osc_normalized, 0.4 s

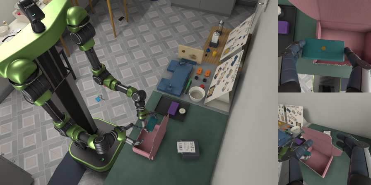R 599 -111 1129, 79 49 -37, 53 -85 0, 62, tips 0 -40 145, 12 39 147, -12 39 147. L 576 83 912, 47 4 -88, 0 -100 -5, 106, tips 0 61 146, 12 -58 148, -12 -66 146. Base. Camera 921 -590 2323, -31 51 -81, 90 43 -7

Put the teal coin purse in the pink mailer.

[0.000, -0.002, 0.000, 0.000, 0.000, 0.000, 0.02, 0.000, 0.000, 0.000, 0.000, 0.000, 0.000, 0.000, 0.000, 0.000, 0.006, -0.440, -0.009, 0.001, 0.024, 0.011, -0.45, 0.000, 0.000, 0.000, 0.000, 0.000, 0.000, 0.000, 0.000, 0.000, 0.000, 0.000, 0.000]
